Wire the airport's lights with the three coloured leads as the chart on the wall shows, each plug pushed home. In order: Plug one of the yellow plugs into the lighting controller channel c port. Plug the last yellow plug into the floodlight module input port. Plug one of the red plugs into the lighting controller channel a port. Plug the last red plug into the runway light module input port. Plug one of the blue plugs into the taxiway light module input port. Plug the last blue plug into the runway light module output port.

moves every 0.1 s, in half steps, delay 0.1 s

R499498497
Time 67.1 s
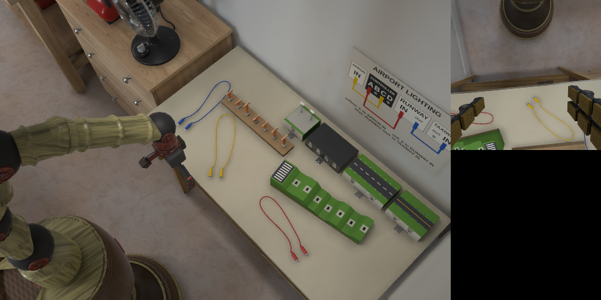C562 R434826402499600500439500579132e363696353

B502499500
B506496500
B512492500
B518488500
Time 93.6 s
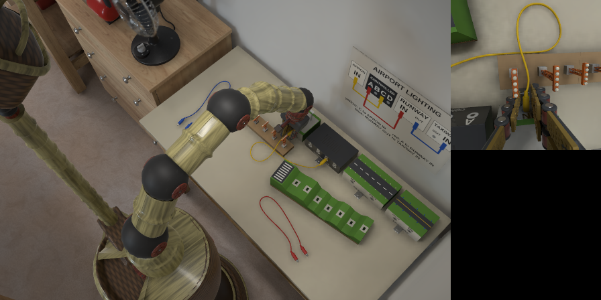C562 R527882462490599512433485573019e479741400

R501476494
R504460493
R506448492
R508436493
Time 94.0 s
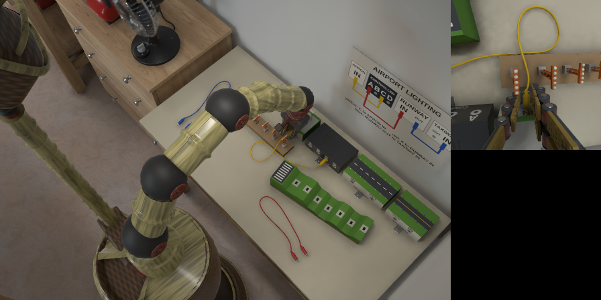C562 R528877462491599512433485573019e478737398

R510428490500502500505
R508418477500506500500
R504418454500512500500
R502440415498526499500
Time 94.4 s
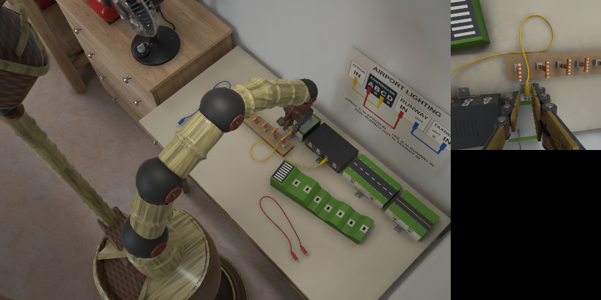C562 R529863459491599512435485575019e474727391

R502470381496542500500
R504496361496556500500
R505506360494564499500
R502512360493570501500
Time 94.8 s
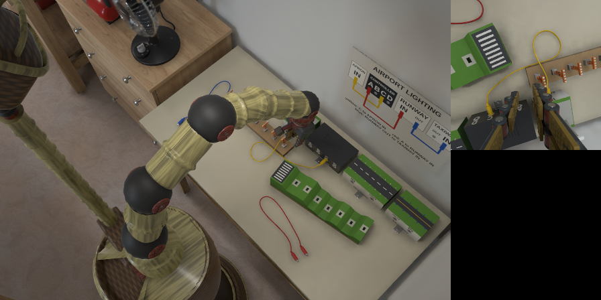C562 R531858435496599513461487591024e470718378

R503514363491576500500
R504516361491580500500
R504518361490580502500
R502518360492580502500
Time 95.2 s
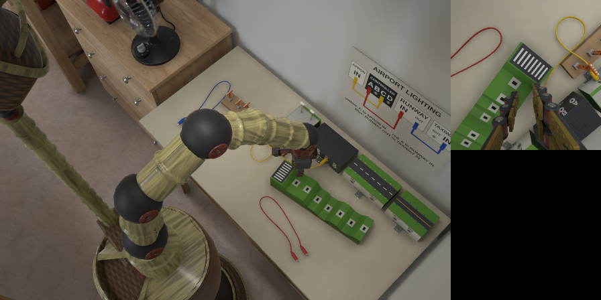C562 R532861408501600509513491599024e469715366

R504518361492578502500
R501518362494574503500
R503520363493570505500
R503520368493562505500
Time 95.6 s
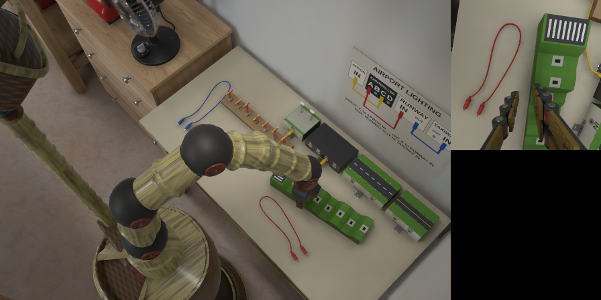C562 R533865380502600504561496579024e470714356

R502520377494554503500
R501520392495540502500
R500518407496530503500
R500518428497516501500
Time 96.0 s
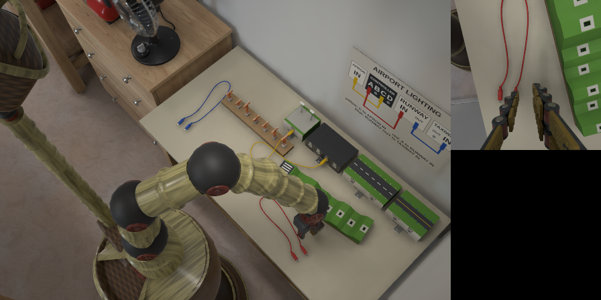C562 R534870357500600501584499554024e474716346

R500518445
R500512470
hold
hold
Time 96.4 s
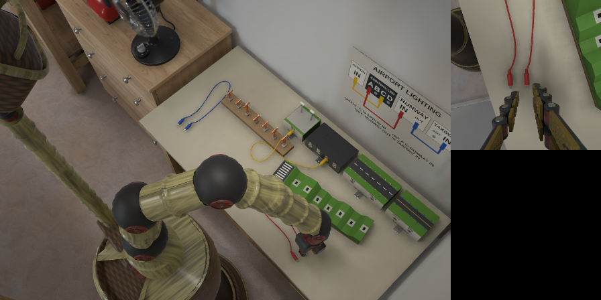C562 R535873347499600501587500550024e476717343

hold
hold
hold
hold
R496498503
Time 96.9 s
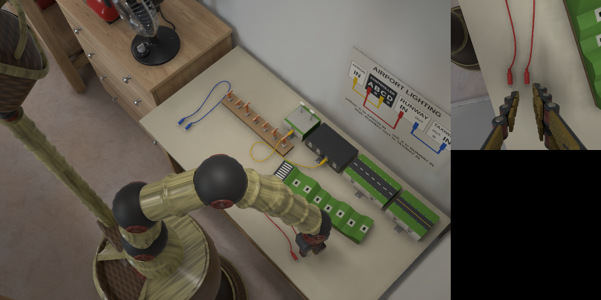C562 R535873347500600500587500550024e476717343

hold
hold
hold
R492510516
R486526531
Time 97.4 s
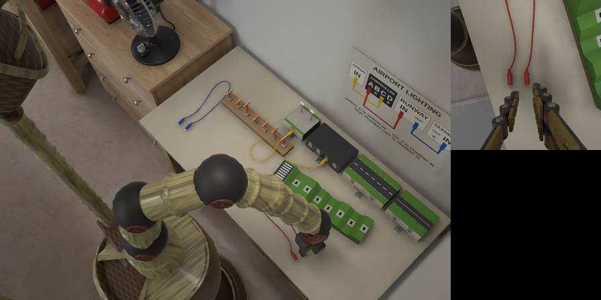C562 R535873348500600500587500550024e476717344

R482542538
R486546531498502499500
R488546518
R494540508
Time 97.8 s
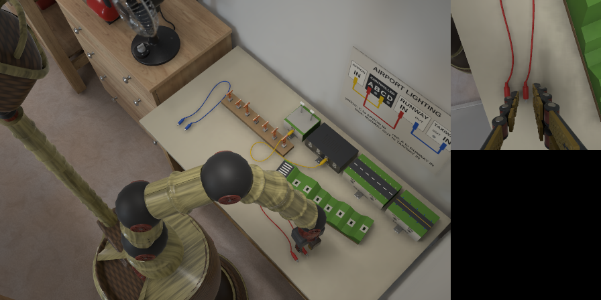C562 R532882354499600499587501549024e481723348

R495530502
R496520500
R497508501
hold
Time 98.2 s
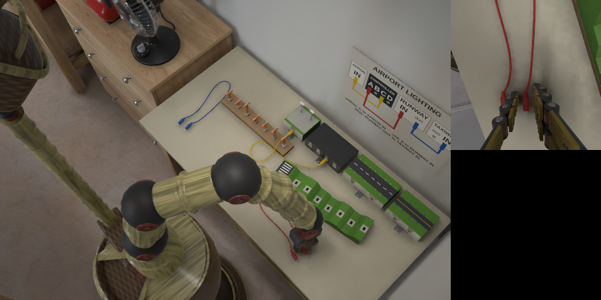C562 R531888355500600499587501549024e484726348

R497500501
hold
hold
R497500501500500500490
R497500501500500500490
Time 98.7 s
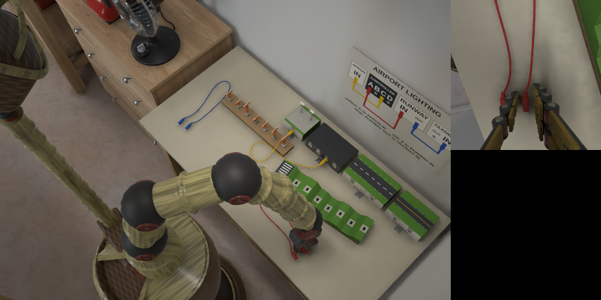C562 R531888355500600500587500549024e484726348

R497500501500500500490
hold
R496500500500500500478
hold
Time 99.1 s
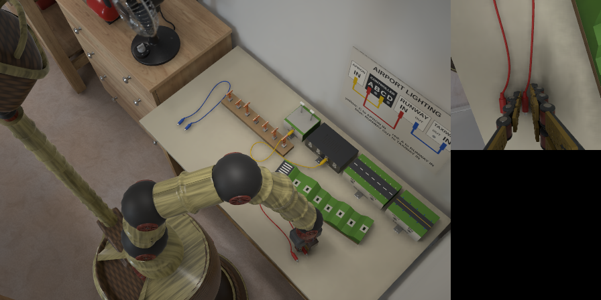C562 R532888355500600500587500549014e484726348

hold
R496498500
hold
hold
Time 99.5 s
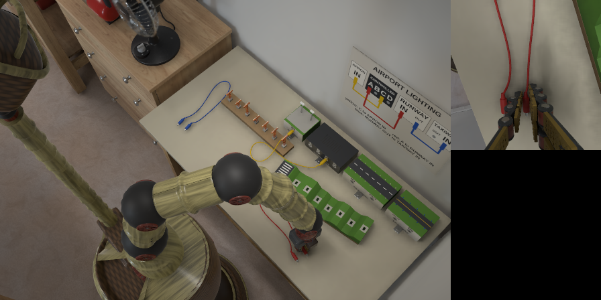C562 R531889355500600500587500549011e484726348

hold
hold
R497486501
R498466504
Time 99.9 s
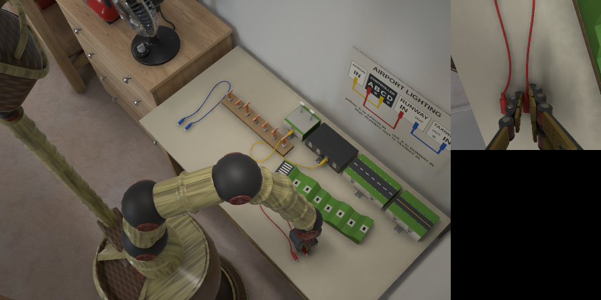C562 R531888355500600500587500549010e483726348

R505440516500492500500
R510420532500480500500
R516416554500464500500
R523424576500448500500
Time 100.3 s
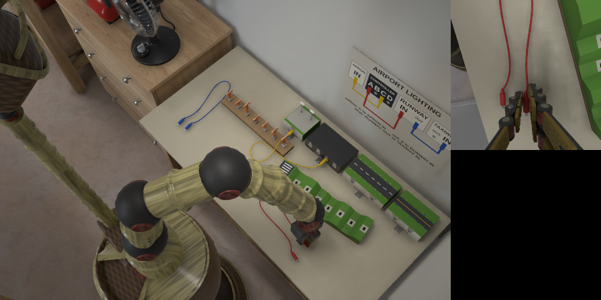C562 R533874361501600500580500560010e476718350

R527442589499436502500
R530458593499430502500
R526472591502428501500
R524482587502428501500
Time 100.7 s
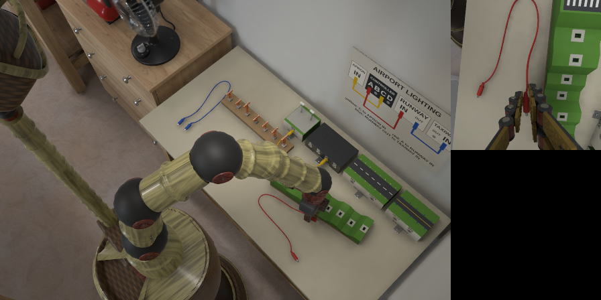C562 R539866379500600499544501590010e474716358

R523484585503428499500
R520490586502428501500
R517494586502428501500
R517498588500428500500
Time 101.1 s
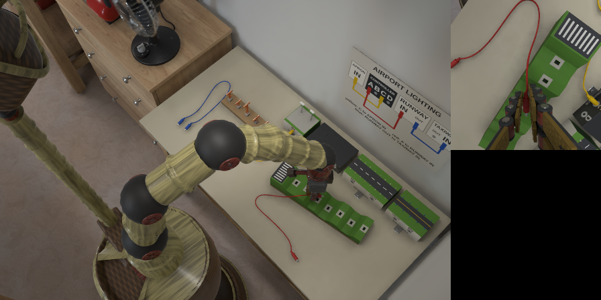C562 R543864397500600499495501600010e477719367

R513502591501428498500
R510504596503428499500
R501510600503436499500
R488520603503448499500
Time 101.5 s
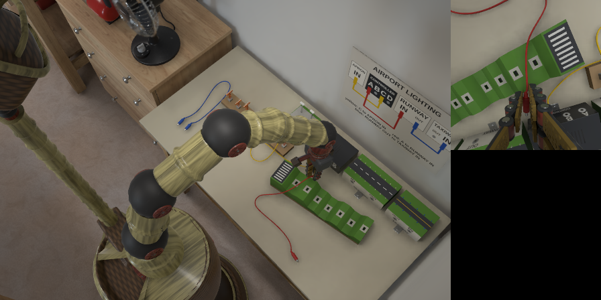C562 R545865416500600500449500586010e479724377

R472534596501466498500
R460544583
R459550569503496499500
R468550556502498501500
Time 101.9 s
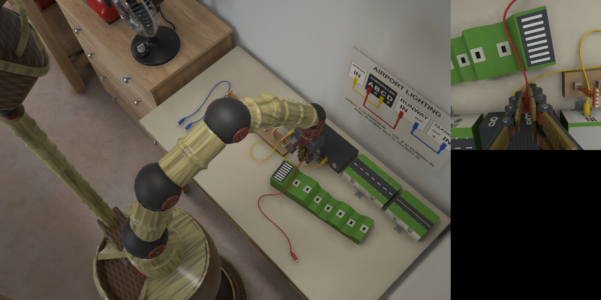C562 R538874434501600499436501577010e479730388

R484544543502496501500
R500536534
R507524522504500500500
R504510509
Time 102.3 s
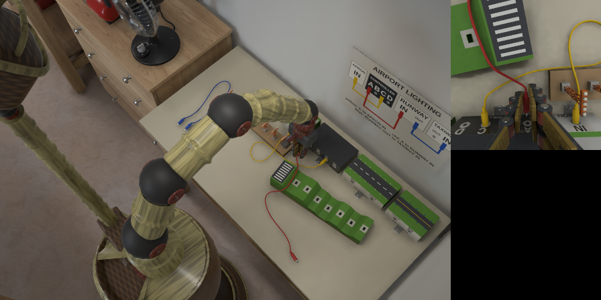C562 R537882442500600499434500576010e481737394

hold
hold
hold
hold
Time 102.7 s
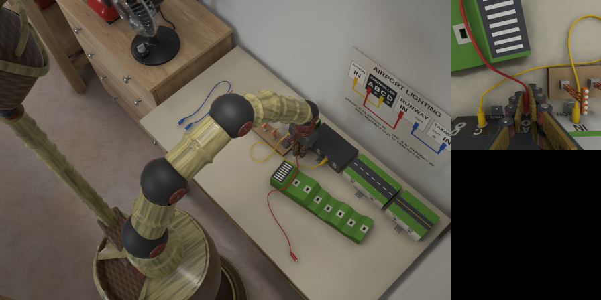C562 R537883442500600501435500576010e481737394

hold
R502496496
hold
hold
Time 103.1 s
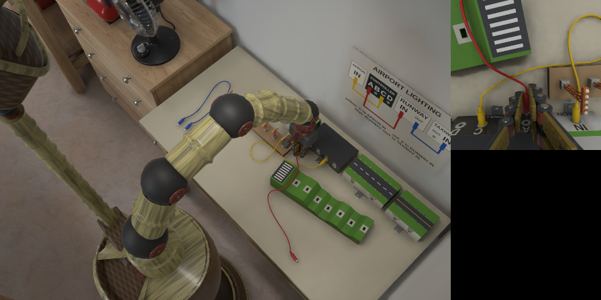C562 R537883442500600500435500576010e481737394

R499498497
hold
hold
R508496502499498497500
R514496508
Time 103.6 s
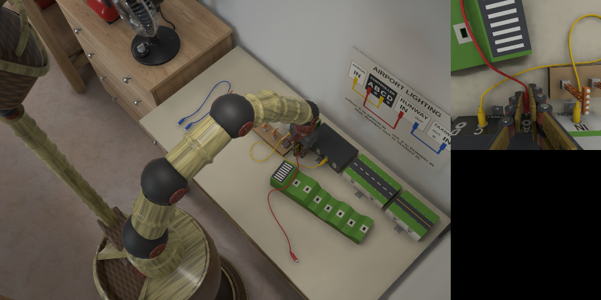C562 R537883442500600500434500575010e481737394

R516496508
R512498507
R512496507
R511492508
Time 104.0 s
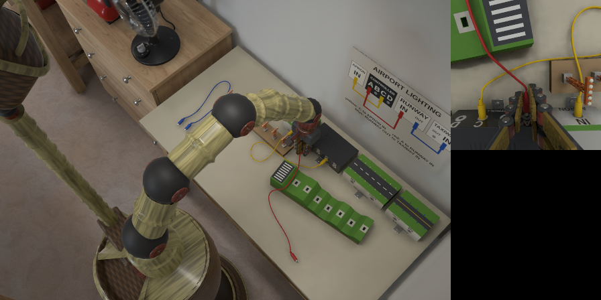C562 R540883444501600500434501575010e483739395

R514492508
R516490508
R515490510
R517490511
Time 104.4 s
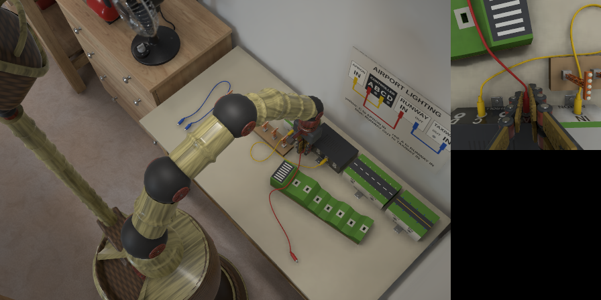C562 R541883445499600499434501575010e484740396

R518490512
hold
R514492508
hold
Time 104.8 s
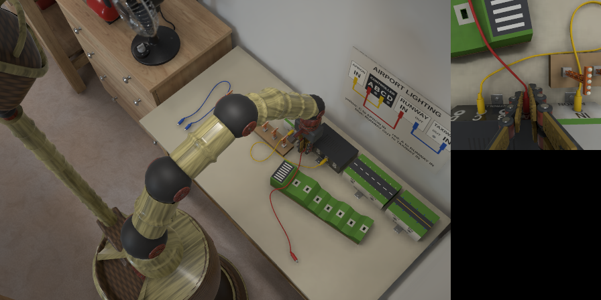C562 R541882446499600499434501575010e484741396

hold
R508494502
R501498498505500496514
hold
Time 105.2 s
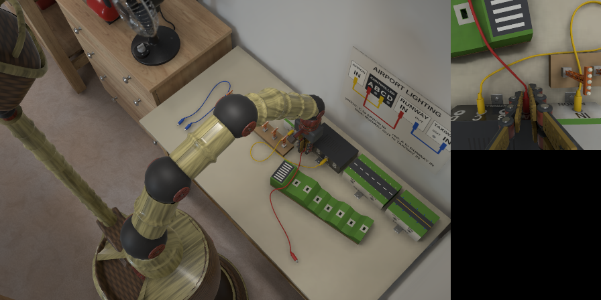C562 R541883445500600499434500575010e484741396

R501498498
R501498498501500498500
hold
hold
